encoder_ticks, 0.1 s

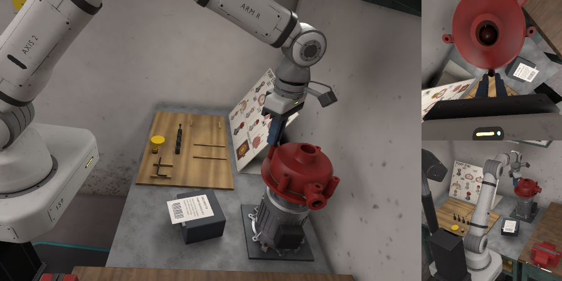R joints -9 35 79 0 66 49, 666 101 294, 0 0 -100, -63 -77 0, 14. Torso joints 476. Base. Camera 507 -429 637, 1 82 -58, 99 7 11
1940,2446,2945,2047,2800,2603,14,476,0,0,2048

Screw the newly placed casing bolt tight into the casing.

1943,2443,2951,2048,2797,2281,14,476,0,0,2048
